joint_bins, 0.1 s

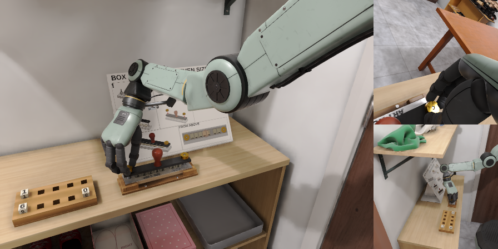R joints -35 40 45 33 -99 -111, 480 410 66, 1 -1 -100, -84 54 -2, 16, tips 19 38 148, 31 73 150, 8 73 149, -13 48 73. Torso joints 736. Camera -139 291 508, 89 -6 -45, -6 -100 3

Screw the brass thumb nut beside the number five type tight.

129 118 145 130 136 151 2 128 128 128 128 128 128 128 128 128 128 128 127 128
